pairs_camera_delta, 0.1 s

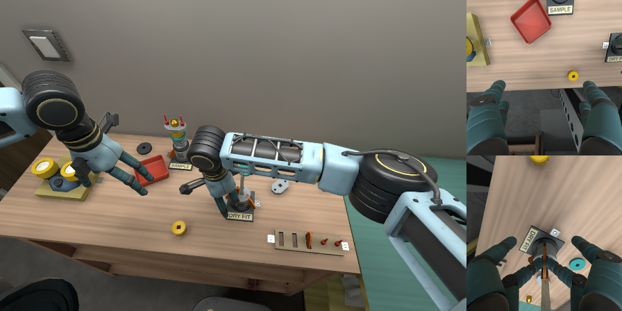R -24 110 599, 11 56 82, -41 -72 56, 81, tips 18 -49 131, 19 49 131, -19 8 128, -19 -7 128. L -261 55 491, 0 61 79, 99 12 -9, 112, tips 19 66 131, 19 -66 131, -19 -66 131, -19 66 131. Base. Camera 1482, 0 -61 -79

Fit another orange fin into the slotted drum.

R: position x=+0 y=-1 z=-3 grip=-1 thumb thumb_x=+0 thumb_y=+0 thumb_z=+0 index index_x=+0 index_y=-1 index_z=+0 middle middle_x=+0 middle_y=-16 middle_z=-8 ring ring_x=+0 ring_y=+15 ring_z=-8 | L: position x=+0 y=+0 z=+0 rotation rx=+0.1 ry=+0.0 rz=+0.0 | base forward=+0 left=+0 turn_left=+0.0
